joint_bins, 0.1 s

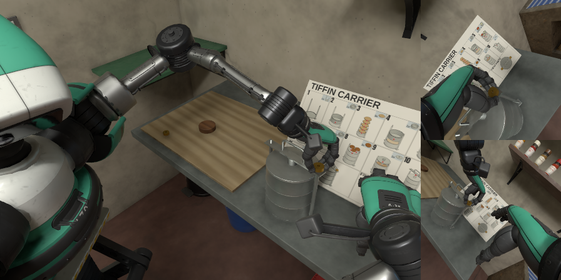R joints 84 7 -36 48 87 -75 -50, 651 38 277, 8 38 -92, 20 90 39, 96, tips 15 -12 123, 21 106 124, 4 106 125, -13 107 122, -28 104 102. L joints 127 44 -120 96 70 -72 83, 608 236 207, 2 2 -100, -88 -47 -3, 18, tips 17 -30 124, 24 -64 126, 5 -62 125, -10 -41 57, -22 -40 52. Torso joints 235. Base. Camera 483 -313 706, -19 78 -60, 98 16 -10

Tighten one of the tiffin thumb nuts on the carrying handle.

128 128 128 128 128 128 128 255 128 128 128 128 128 128 128 128 128 128 128 128 128 128 128 124 138 132 126 143 149 79 8 128 128 128 128 128 128 128 128 128 128 128 128 128 128 128 129 128 128 128
